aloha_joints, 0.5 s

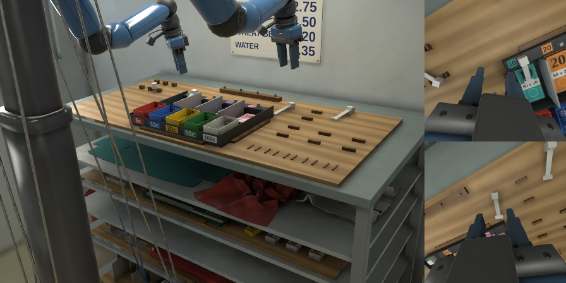R joints -3 37 65 -3 -95 19, 675 -200 173, 13 -4 -99, -28 -96 1, 40. L joints -1 20 86 3 -95 -35, 592 197 134, 18 -6 -98, -58 -81 -6, 40. Torso joints 828. Base. Camera -600 -883 514, 72 58 -39, 61 -79 -5
[-0.012, 0.342, 1.503, 0.058, -1.666, -0.604, 0.42, -0.045, 0.647, 1.133, -0.050, -1.650, 0.325, 0.43, 0.828, 0.000, 0.000, 0.000]

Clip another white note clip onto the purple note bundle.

[0.077, 0.402, 1.451, 0.086, -1.725, -1.066, 0.42, -0.045, 0.647, 1.132, -0.050, -1.650, 0.325, 0.43, 0.828, 0.000, 0.000, 0.000]
